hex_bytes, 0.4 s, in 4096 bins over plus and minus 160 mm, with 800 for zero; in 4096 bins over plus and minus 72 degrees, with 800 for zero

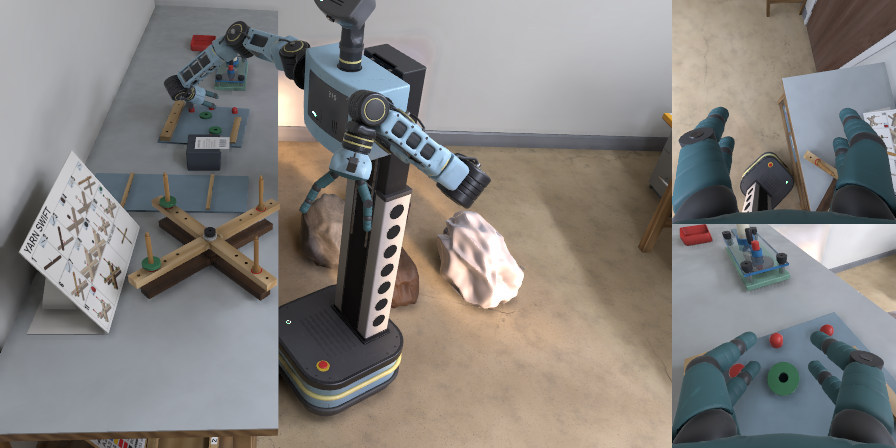R -410 1118 2158, 31 56 77, 93 0 -38, 55, tips 19 -36 131, 19 35 131, -19 36 131, -19 -35 131. L 58 760 1008, -21 88 -43, -98 -16 15, 112, tips 19 66 131, 19 -66 131, -19 -66 131, -19 66 131. Base. Camera 1196, 5 61 79, 100 -7 0

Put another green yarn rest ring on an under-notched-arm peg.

7357FF877800800800804800800800800800800800800800800800800800800800800800800000800800800800800800800800800800800800800800800
